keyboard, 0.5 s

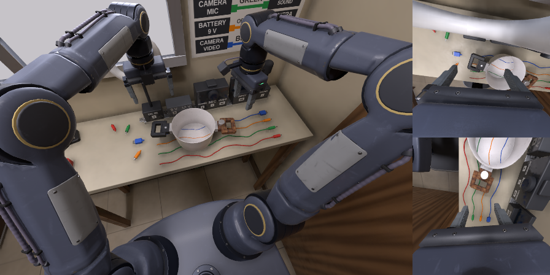R 125 420 435, 0 100 0, -48 0 88, 60. L -176 406 441, 0 100 0, 94 0 33, 110. Camera 1409, 0 83 55, 100 0 0

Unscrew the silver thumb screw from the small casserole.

R> a55 f38 s15 e46
